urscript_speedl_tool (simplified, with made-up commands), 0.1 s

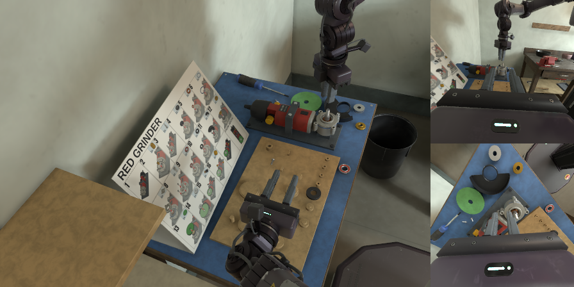R 235 769 821, 0 100 1, 37 1 -93, 19. L 71 685 481, 43 0 90, 90 0 -43, 30. Base. Camera 898, -9 75 66, 99 12 0

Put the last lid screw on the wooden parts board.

right: speedl(in_tool([0.048, 0.059, 0.110, -0.03, -0.05, 0.63]), a=5)
right: rq_move(212)
left: speedl(in_tool([0.000, 0.000, 0.000, 0.00, 0.00, 0.00]), a=5)
left: rq_move(186)
set_base([0.000, 0.000, 0.00])
